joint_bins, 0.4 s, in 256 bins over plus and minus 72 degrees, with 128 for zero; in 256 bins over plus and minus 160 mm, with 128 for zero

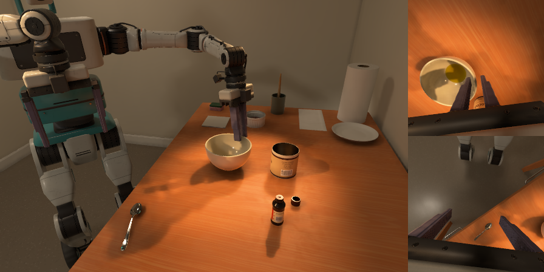R joints 104 8 -91 77 -77 94 -111, 474 8 214, 0 0 -100, 0 100 0, 128. L joints 79 70 -83 80 86 -76 30, 520 493 83, 19 -1 -98, -34 94 -7, 26. Torso joints 301. Camera 1158 26 508, -78 40 -47, 48 88 -5

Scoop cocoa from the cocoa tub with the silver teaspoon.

128 128 128 128 128 128 128 255 128 128 128 128 128 128 128 0 128
